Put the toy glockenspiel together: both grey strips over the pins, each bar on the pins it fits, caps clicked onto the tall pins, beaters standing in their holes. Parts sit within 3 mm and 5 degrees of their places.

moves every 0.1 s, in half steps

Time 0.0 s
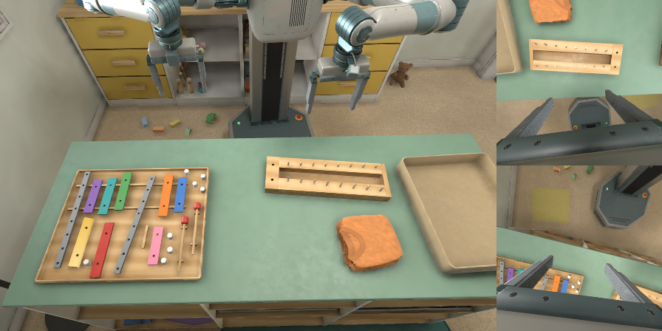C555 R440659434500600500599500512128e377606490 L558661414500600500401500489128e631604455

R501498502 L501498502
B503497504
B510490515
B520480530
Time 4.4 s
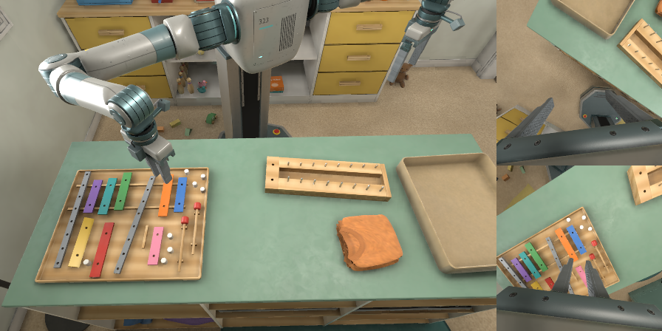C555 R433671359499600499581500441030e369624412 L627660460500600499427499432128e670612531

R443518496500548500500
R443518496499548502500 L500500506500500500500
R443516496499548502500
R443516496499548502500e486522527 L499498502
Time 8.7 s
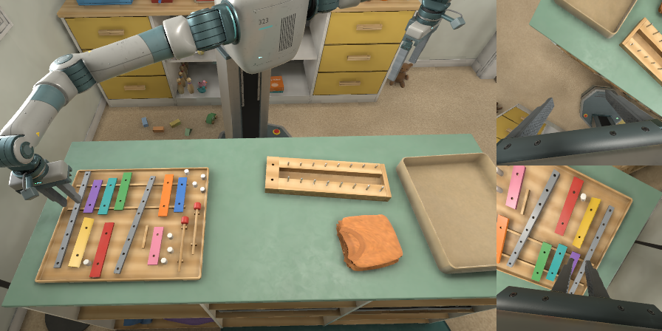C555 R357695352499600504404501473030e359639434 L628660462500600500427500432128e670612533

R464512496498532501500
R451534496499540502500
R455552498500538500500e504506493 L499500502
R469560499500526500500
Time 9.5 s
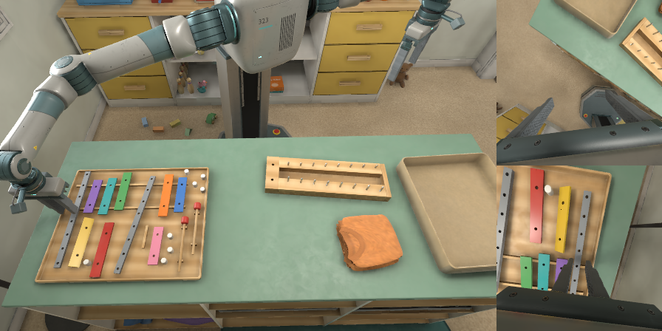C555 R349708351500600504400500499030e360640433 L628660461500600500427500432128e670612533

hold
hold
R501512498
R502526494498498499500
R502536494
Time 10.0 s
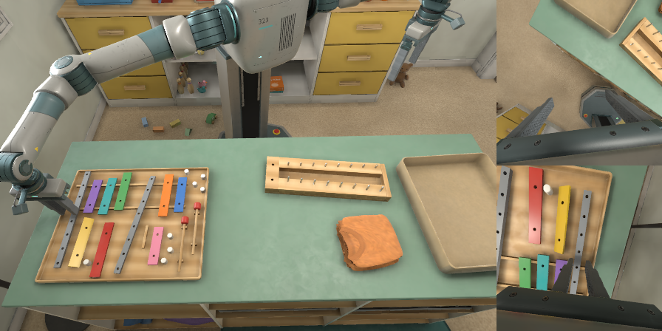C555 R349710351500600504400500499030e360639432 L628660461500600500427500432128e670612533

R501534496
R500522500
hold
hold
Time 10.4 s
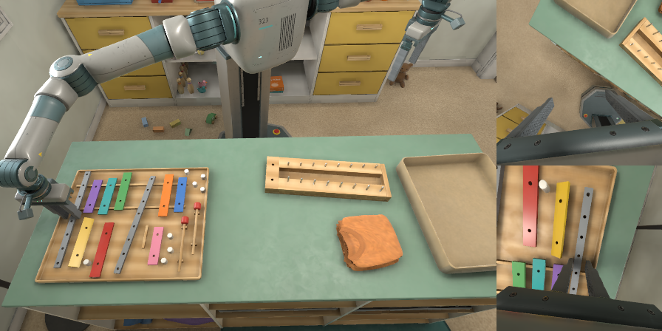C555 R349715350500600504400500498030e360639432 L628660461500600500427500432128e670612533

hold
R502496501500500500479
hold
hold
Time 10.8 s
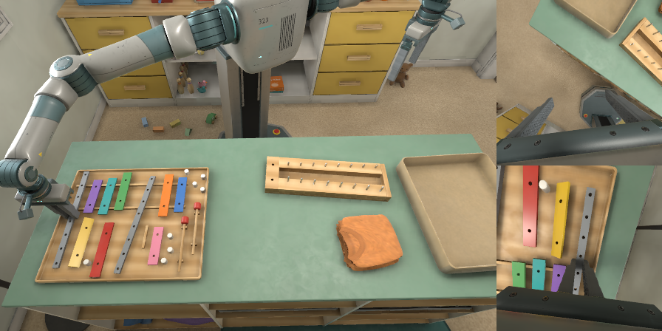C555 R349715350500600504400500498017e360639431 L628660461500600500427500432128e670612533

hold
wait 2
R501476502
R503454503e499504502
R512422503500498500500e499502504
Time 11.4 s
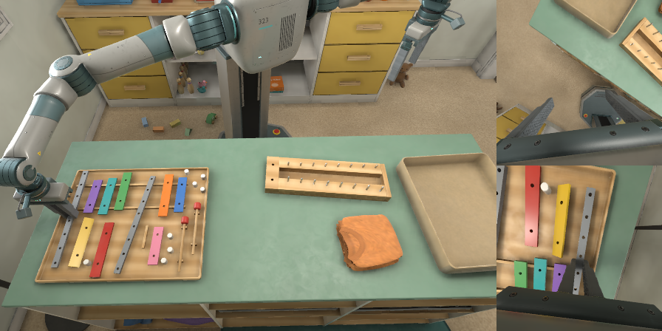C555 R349712350500600504400500498017e360639432 L628660461500600500427500432128e670612533

R525406507500496500500e498502506
R556412510500490500500
R590432513500484500500
R618462517500478500500
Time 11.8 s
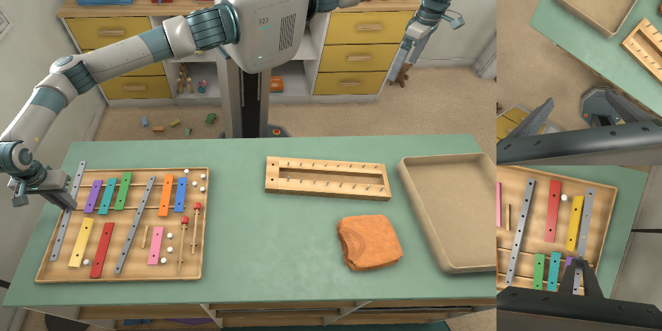C555 R354700350500600503400500494017e360639433 L628660461500600500427500432128e670612533

R632482519501474498500e500502500
R638494520501474498500e502500492
R642496520501474498500e506500485
R642496520501474498500e509492476
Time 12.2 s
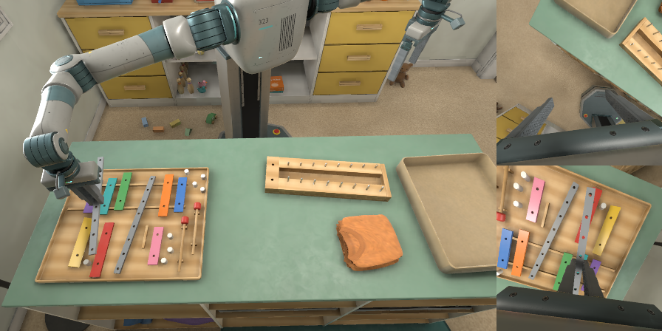C555 R376696353498600503402499480017e360640433 L628660461500600500427500432128e670612533

R643496518501474498500e512484466
R642498520501474496500e513478460
R644500520501474496500e518474451 L501500504
R642498520501472496500
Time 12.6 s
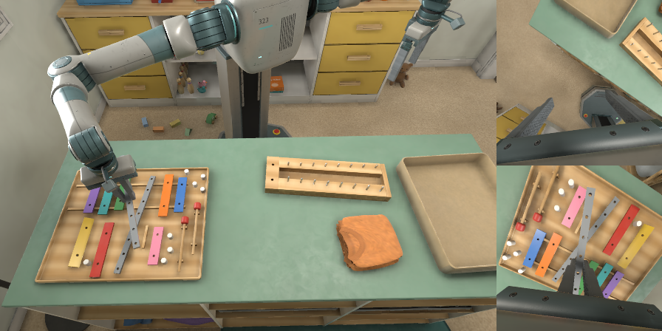C555 R403696356498600502407499463017e362637427 L628660461500600500427500432128e670612533

R642498520499472498500
R642498520499474498500
R644498520499474498500
R643498518501474496500
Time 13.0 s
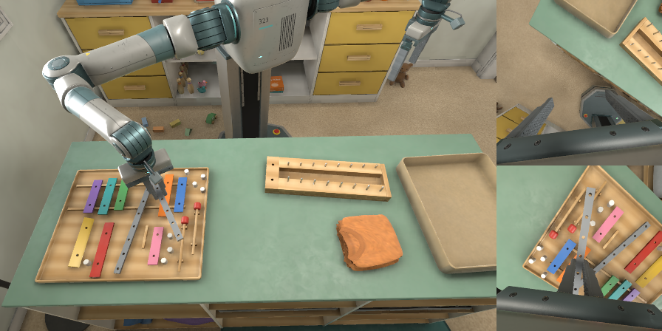C555 R427696359498600501414499449017e367629416 L628660462500600500427500432128e670612533

R642498520501474496500
R642498520501474498500
R642498520501474498500
R642496520501474498500e592444403
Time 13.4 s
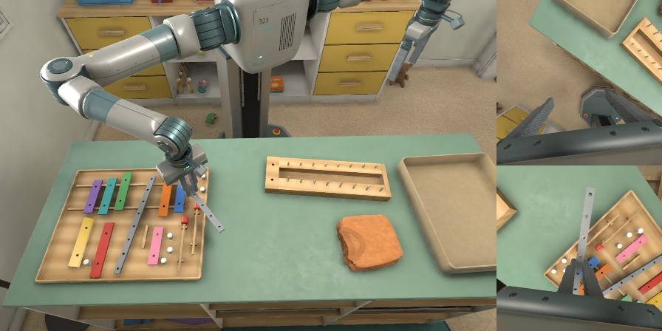C555 R451696361498600501423499436017e378620401 L628661462500600500427500432128e670612533

R642498520501474498500e604442405
R640496519499474498500e611444411
R640496519499474498500e615452416
R640496519499474498500e624460421
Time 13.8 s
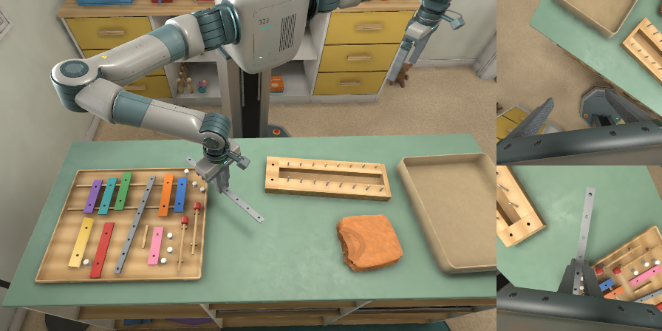C555 R473695364498600501432499426017e396610385 L628661462500600500427500432128e670612533

R641498517501474498500e629464426
R640498519501474498500e633470434
R638498519501474498500e635478443
R638496519499472498500e636480451
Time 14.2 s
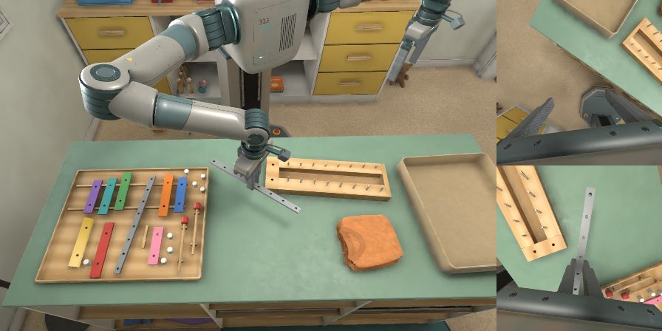C555 R500695367498600500446499416017e419605373 L628661462500600500427500432128e670612533

R638496519499472498500e636482460
R640496519499474496500e642488468
R638498519501474498500
R638498519501474498500
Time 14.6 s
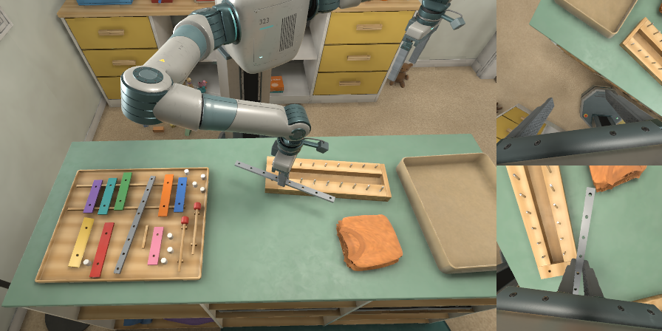C555 R524695370499600500461500408017e443602367 L628661462500600500427500432128e670612533

R638496519499474498500
R639496517499474496500
R636498518499474496500e632506504
R631506516499476498500
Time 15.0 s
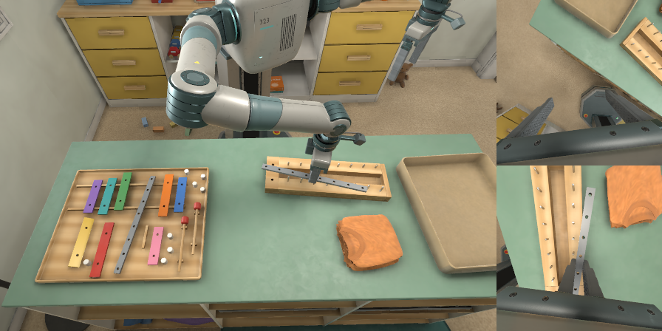C555 R548695373500600500475500403017e467603366 L629661462500600500427500432128e670612533

R616516514499478498500
R582530511499484498500
R544540506
R514532502
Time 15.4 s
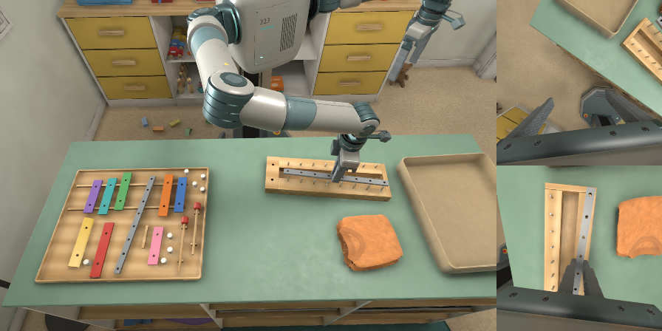C555 R564698375500600500485500401017e483607367 L629661462500600500427500432128e670612533

hold
hold
hold
hold
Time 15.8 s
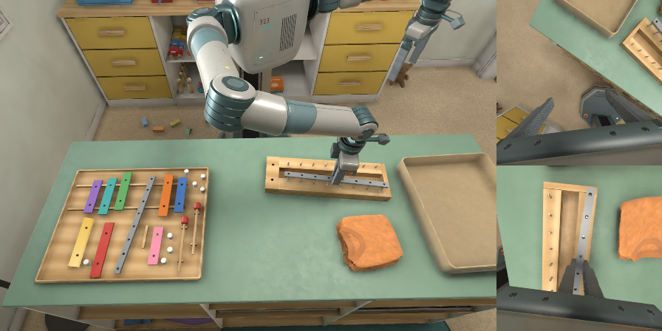C555 R565702374501600500486500401017e483608367 L628661462500600500427500432128e670612533

hold
hold
R494498498
hold
hold
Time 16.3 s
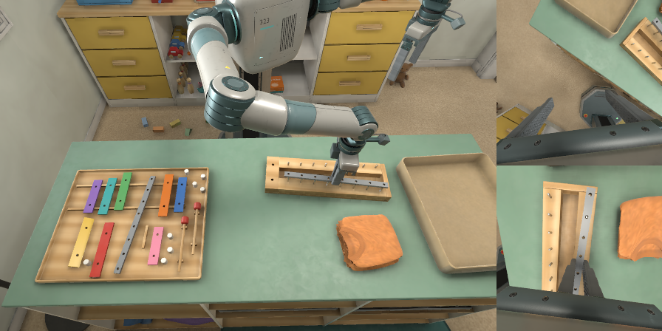C555 R565702374501600500486500401017e483608367 L629661462500600500427500432128e670612533

hold
hold
R500500500500498500500
R502504499
R502508499
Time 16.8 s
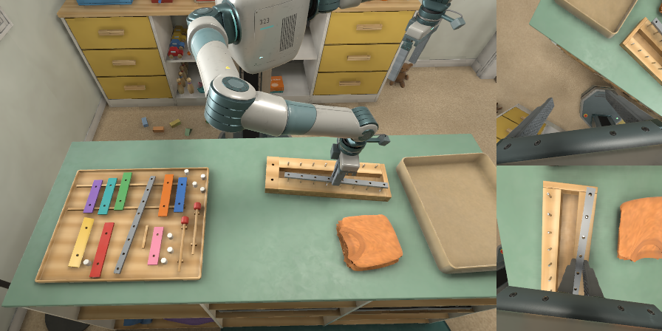C555 R565702374501600500487500401017e483609367 L629661462500600500427500432128e670612533

R500510500
R498510501
R498510501
R498512501
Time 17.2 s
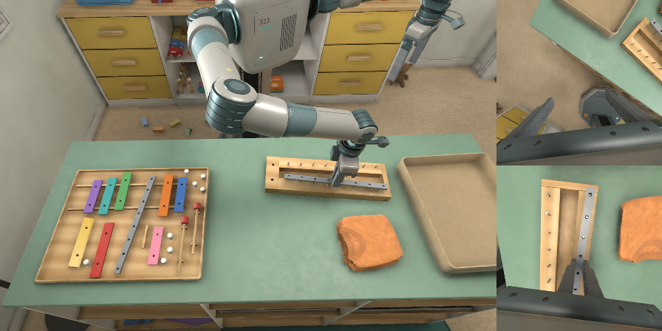C555 R565704374501600500487500401017e484610367 L629661462500600500427500432128e670612533

R498512499
R498512499
R498510499
R498510501
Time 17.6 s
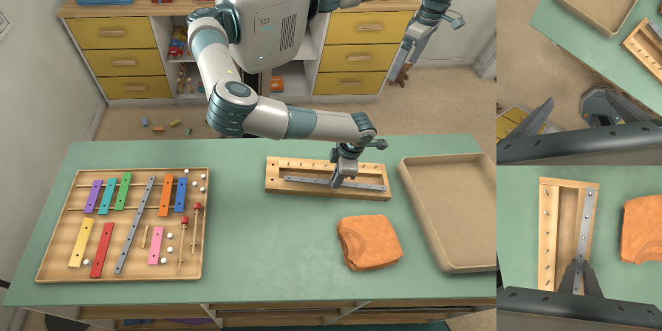C555 R565707374501600500487500401017e484611367 L629661462500600500427500432128e670612533

R498512501
R498512501
R498512501
R498512501
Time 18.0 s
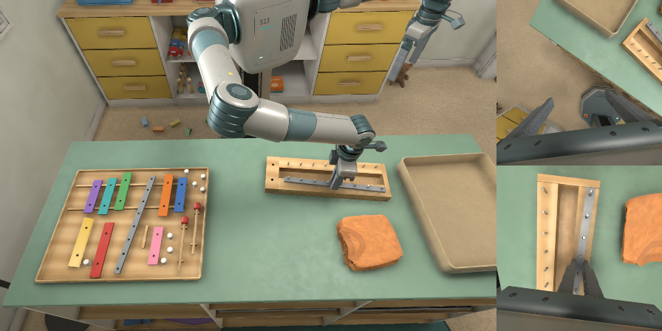C555 R565709374501600500487500401017e485613367 L629661462500600500427500432128e670612533

R498510501
R498506501
R498502499
hold
hold
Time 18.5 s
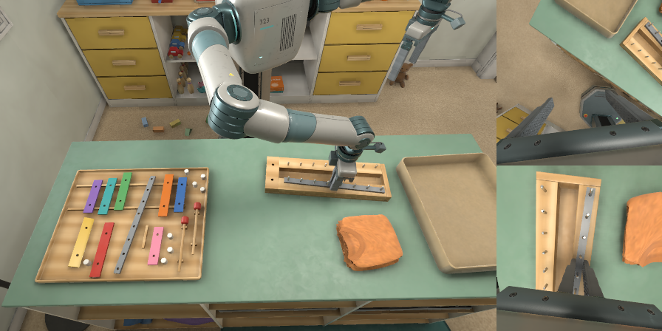C555 R565710374501600500487500401017e485614367 L629661462500600500427500432128e670612533

R498502499500500500510
R498502499500500500509
hold
hold
R498490501
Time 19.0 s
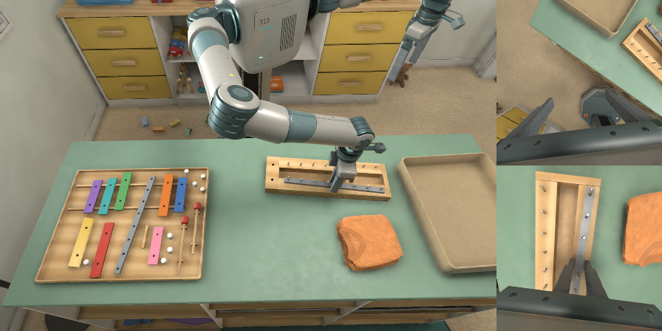C555 R565710374500600500487500401026e485614367 L629661462500600500427500432128e670612533

R498472501
R490446499501502498500
R476422497501506498500e471452500
R448422493500514500500
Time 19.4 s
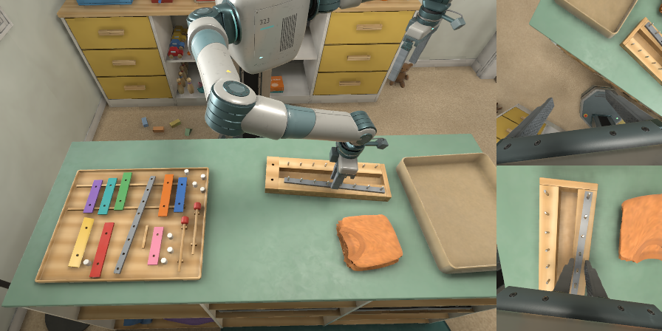C555 R564703374501600500486500401026e483610367 L629661462500600500427500432128e670612533

R412444487500524500500
R383474481501532502508
R365492476501536502500
R363498478501536502500e374490497
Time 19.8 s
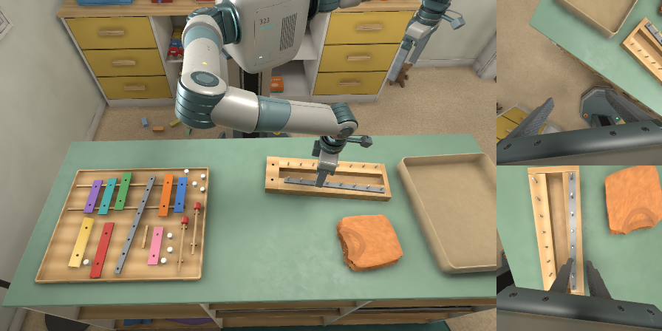C555 R547696371501600500470500405034e466604365 L628661462500600500427500432128e670612533

R362502480501536502500
R362502480499538502500
R363502478499538502500
R363502478501538502500
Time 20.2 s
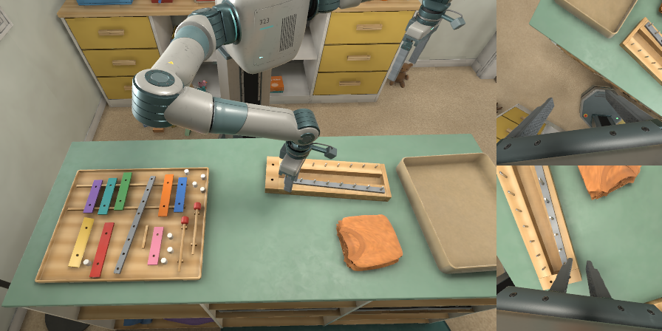C555 R524697367500600500449500414034e443603367 L629661462500600500427500432128e670612533

R363502478502538501500e373510528
R363502478502538501500e373508537
R364502480501538502500e376514542
R364502480501536502500e381522547
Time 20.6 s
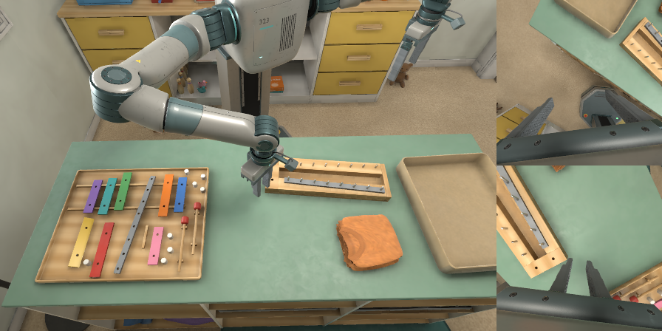C555 R501697363500600501431501428034e420605373 L628661462500600500427500432128e670612533

R364502480501536502500e385526553
R363502478499536502500
R365502478499538502500
R365502478499538502500
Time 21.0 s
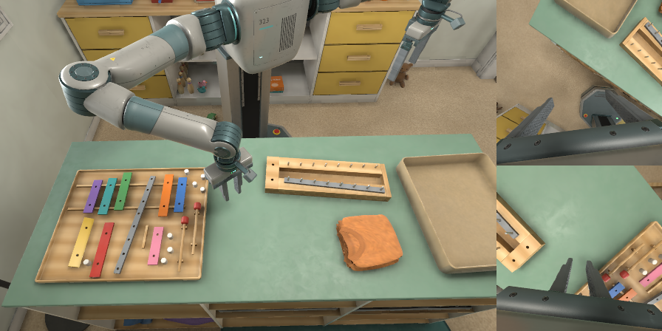C555 R480698359500600501419500442034e398610383 L628661462500600500427500432128e670612533

R365502478501538502500
R371502480501536502500
R385502482501532502500
R404500485499526502500
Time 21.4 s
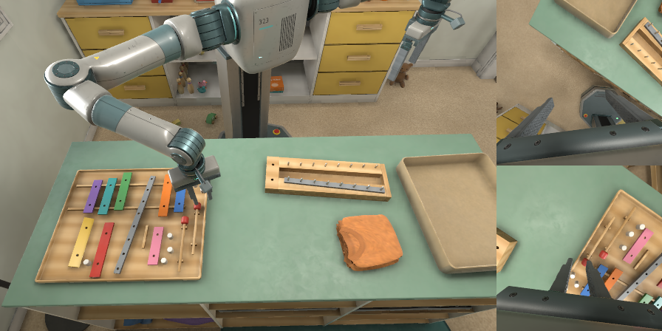C555 R455699355500600502407501464034e382618396 L628660462500600500427500432128e670612533

R430500490499520502500
R454498495499514502500
R476498497
hold
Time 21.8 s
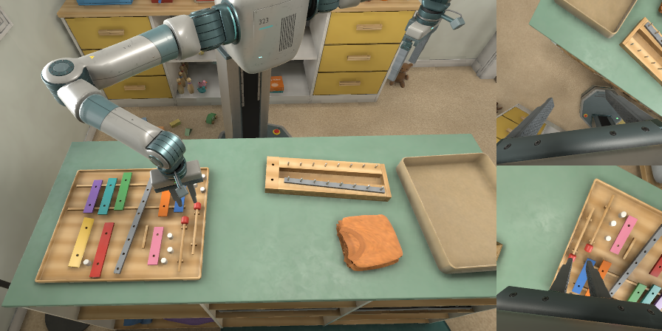C555 R446699354500600502404500472034e377621402 L628660462500600500427500432128e670612533

hold
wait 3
R501498504
R503498505
hold
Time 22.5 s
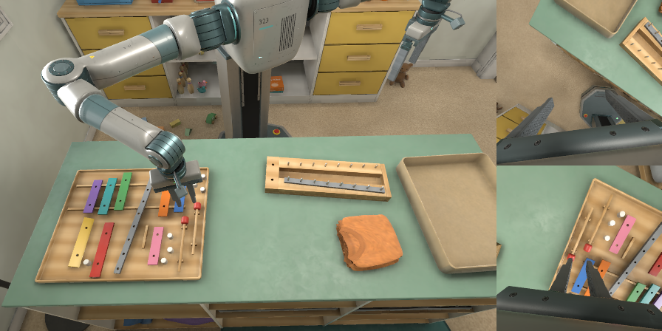C555 R445699354499600502404500473034e377621402 L628661462500600500427500432128e670612533

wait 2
L499498502
R499496502
Re501512498 L499496502e498504493
Re500522500 Le498512493
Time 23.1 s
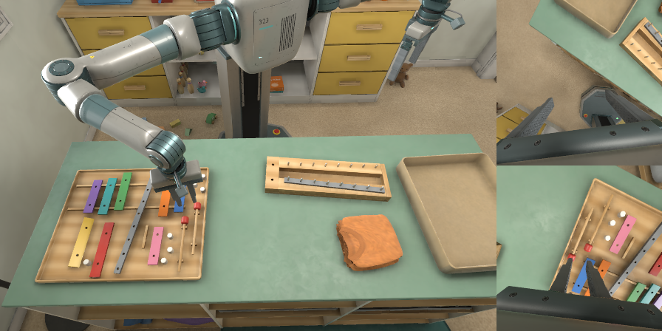C555 R445699354499600502404500473034e377621402 L628660462500600500427500432128e670612533

Re500532500 Le498520491
Re500532500 Le498522491
Re501532498 L501498502e496522491
Re502534499 Le496524491
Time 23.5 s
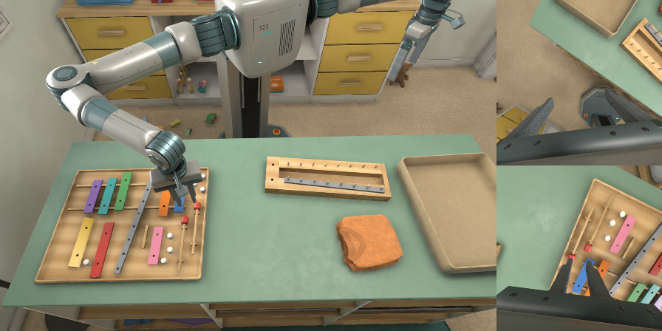C555 R445699354499600502404500473034e377627402 L628660462500600500427500432128e670615532

R499498502e502532499 Le496522491
Re505522495 L499500502
hold
L499500502
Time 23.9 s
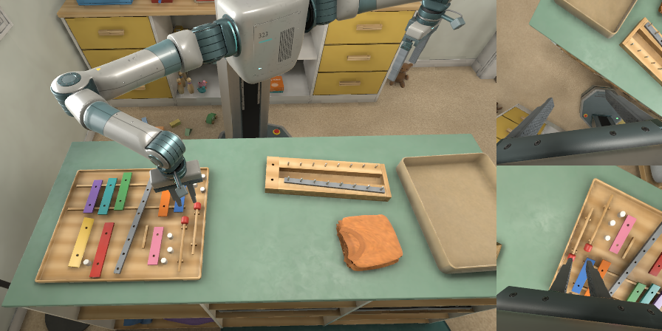C555 R445699354499600502404500473034e377632402 L628660462500600500427500432128e670619531

hold
R499500502
hold
hold
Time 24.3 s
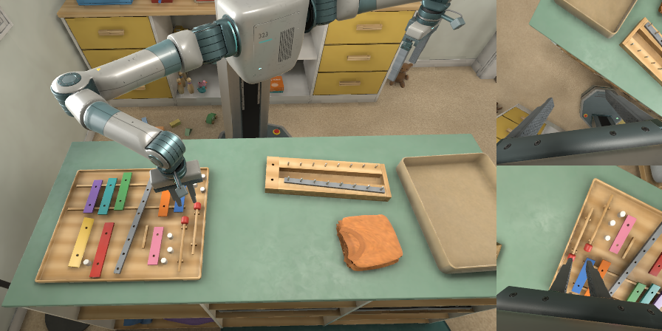C555 R445699354499600502404500473034e377632402 L628660462500600500427500432128e670619531

R484498499500504500500
R462498495500510500500
R430498490500520500500
R404498485501526498500
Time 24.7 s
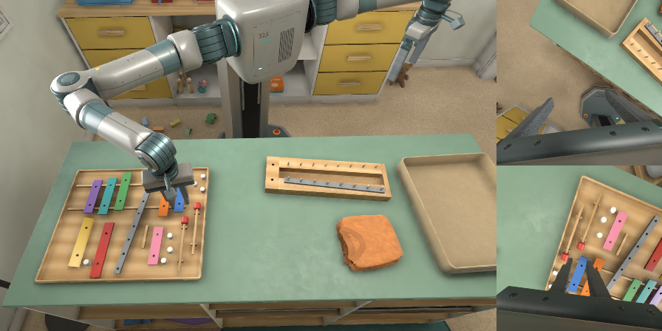C555 R438699353499600502402500480034e374634405 L628661462500600500427500432128e670619531

R387498482501532498500
R376500481500534500500
R375500479499536502500
R374502481501536502500
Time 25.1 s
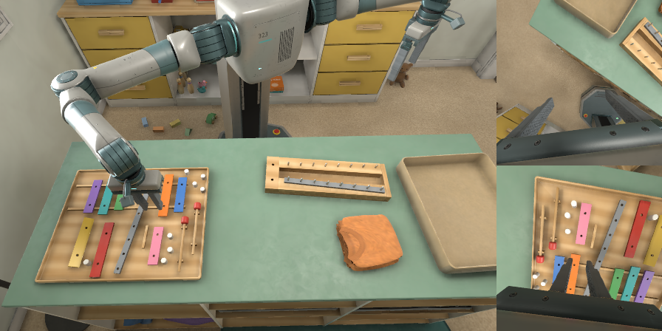C555 R417699349501600503400501500034e368639415 L628660462500600500427500432128e670619531

R388518483502532501500
R406540486502526501500e488524528
R440552491499516502500
R470548496
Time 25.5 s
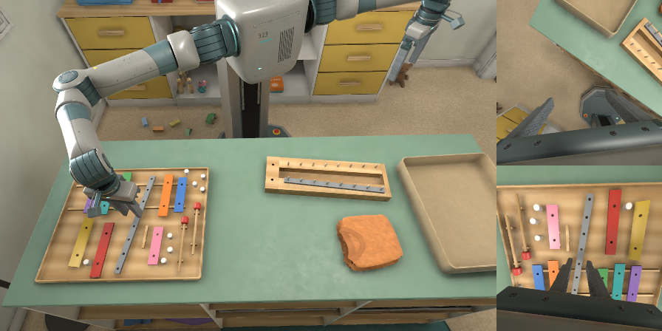C555 R402706347502600504401501514034e365643420 L628660462500600500427500432128e670619531

R492532500
R498514501
hold
hold
hold
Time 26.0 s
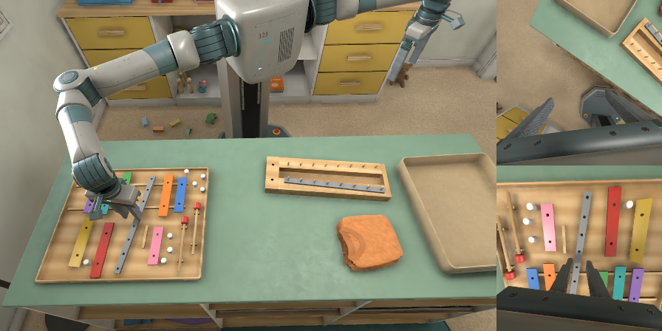C555 R401709346501600504401500515034e364644421 L628661462500600500427500432128e670619531

R504510499
R505524495
R505534495
R503534497
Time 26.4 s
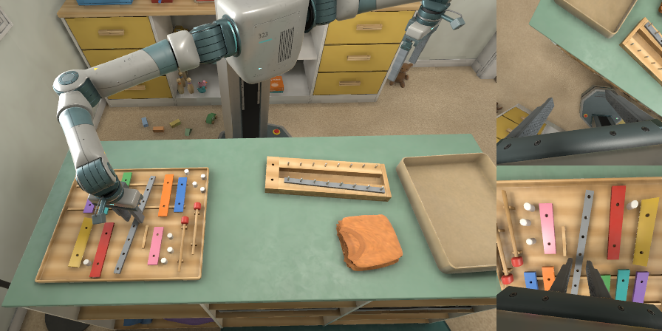C555 R402713345501600504401500515034e365643420 L628661461500600500427500432128e670619531

R502522501
hold
R501502502
hold
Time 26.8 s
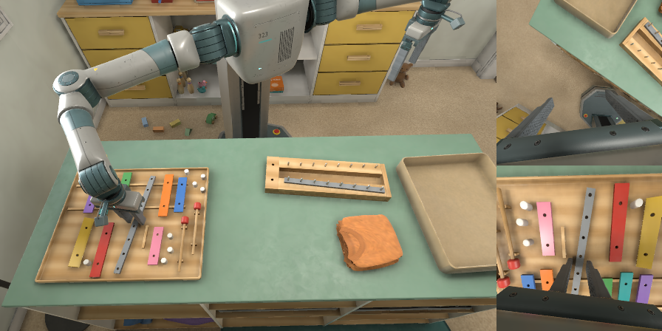C555 R402715345501600504401500515034e365643420 L628660462500600500427500432128e670619531

R501498502500500500475
hold
hold
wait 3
R500476500
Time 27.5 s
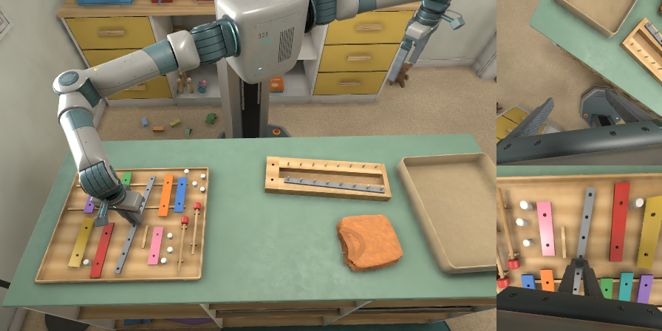C555 R402716345501600504401500515017e365643420 L628660462500600500427500432128e670619531

R502452501
R513422506498496499500
R530408513500492500500
R562418522499482502500
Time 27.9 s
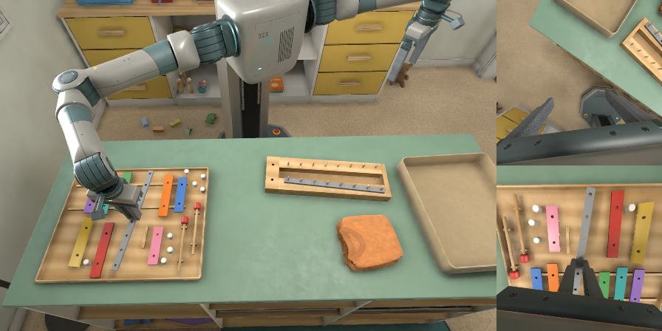C555 R404705346501600503401501513017e365643420 L628660461500600500427500432128e670619531

R594438529499472502500
R618466538500466500500
R632484542501462498500
R635494543501462498500
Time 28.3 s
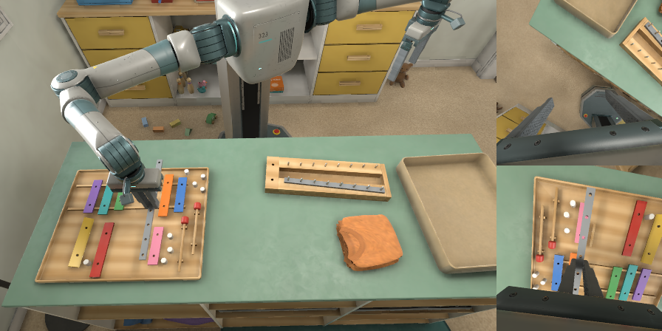C555 R422697351499600502400500495017e368639414 L628661461500600500427500432128e670619531

R635496545501460498500
R635496545501460498500e547460436 Le500500500
R635496543501460498500e555452432
R637496543501460498500
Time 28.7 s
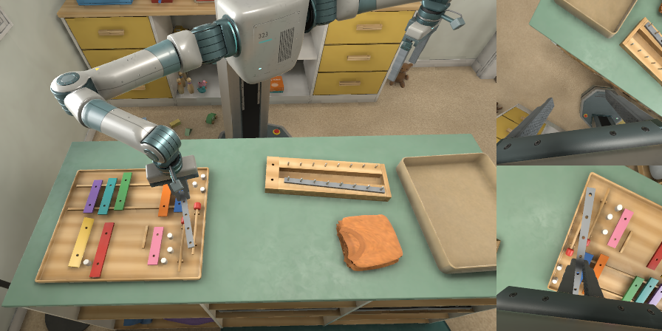C555 R442697357499600502403499474017e375633404 L628661461500600500427500432128e670619531

R635496543501460498500
R637498545501460498500
R635498543499462498500
R637498543499460498500
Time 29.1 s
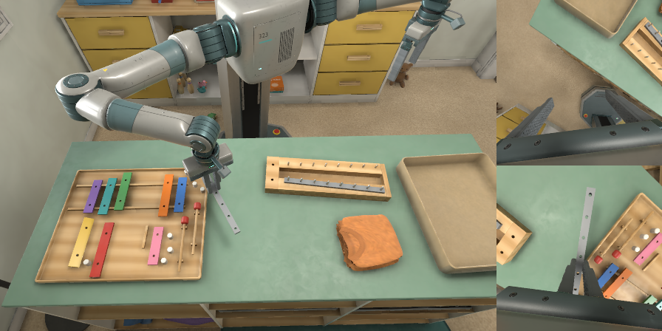C555 R468697365498600502414499450017e389624390 L628661462500600500427500432128e670619531

R637496543501460498500e613454424
R637496543501460498500e620454428
R635496543501462498500e627458434
R635496543501462496500e631466442
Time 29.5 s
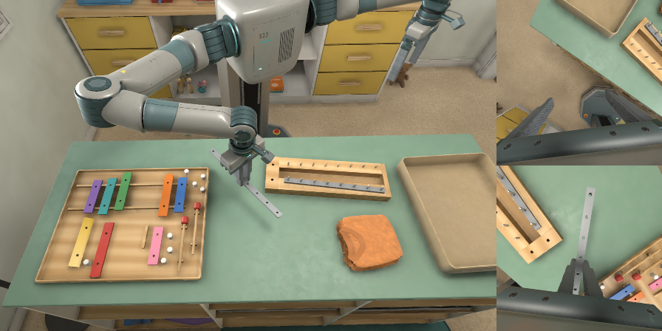C555 R489697371498600501426499433017e409616378 L628661462500600500427500432128e670619531

R635496543501460496500e638472448
R635498543501460498500e640474455
R636498541499460498500
R634498540499460498500
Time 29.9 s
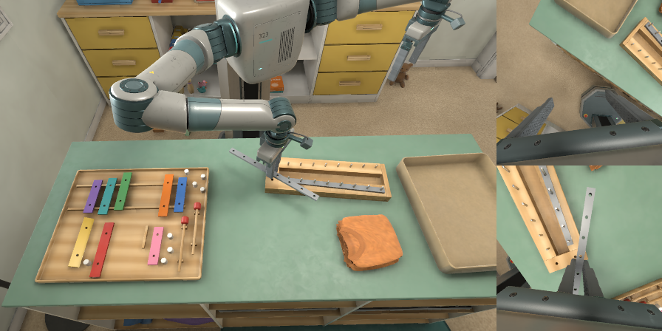C555 R515696379498600501446500416017e434611369 L628661462500600500427500432128e670619531

R634496542499460498500
R634496542501460498500e643492487
R634496542501462498500e645494495
R634496542501462498500e641498503
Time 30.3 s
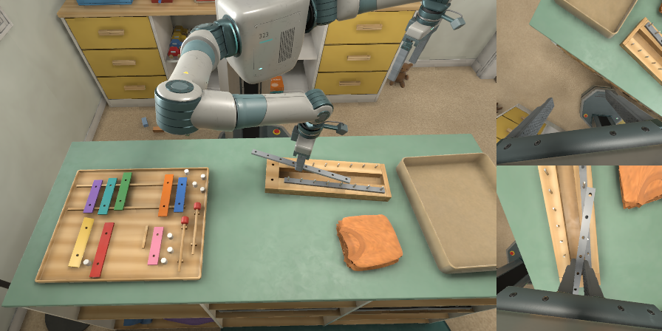C555 R536696385498600501465500406017e459610367 L629661462500600500427500432128e670618531

R632498542499462496500e637506510
R628506541499462496500e631514514
R614516537499466496500
R580530527501476498500
